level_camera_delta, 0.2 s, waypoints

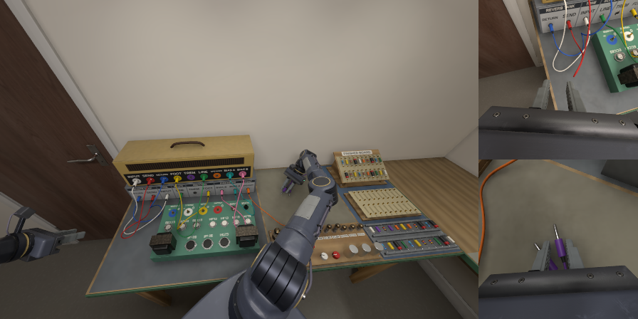R 271 745 589, -47 81 -35, -60 0 80, 26. L -564 556 246, 15 80 59, 97 0 -24, 28. Base. Head -40 41. Camera 760, 0 66 75, 100 0 0

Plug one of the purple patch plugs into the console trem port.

R501502501500500500474 L499501500 B500500500
